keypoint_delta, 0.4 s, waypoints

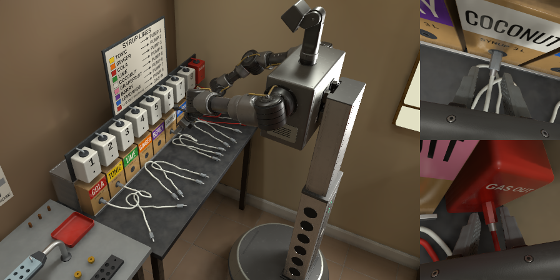R -12 1236 1928, -27 59 76, 34 -68 65, 29. L -151 1209 1613, -50 83 24, 43 0 90, 33. Camera 1295, 1 62 78, 100 -1 0

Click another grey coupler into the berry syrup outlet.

R500500500500499499500499499 L536457495477513435540513417
